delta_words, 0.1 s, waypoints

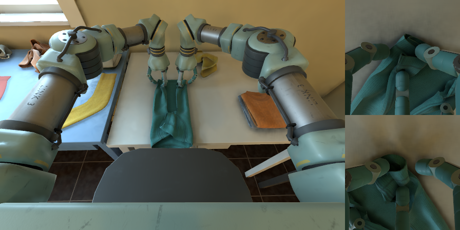R 59 464 535, 0 100 0, 51 0 -86, 36, tips 0 -26 147, 22 13 146, -22 13 147. L -60 464 534, 0 100 0, 49 0 87, 35, tips 0 26 147, 22 -13 147, -22 -13 146. Base. Head 0 54. Camera 1286, 0 82 58, 100 0 0

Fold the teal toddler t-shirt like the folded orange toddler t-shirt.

R down 5 tipaway 0 open 1t500500500i500500500m500500500 L down 5 open 1t500501500i500500500m499500500 B500501500 E501500
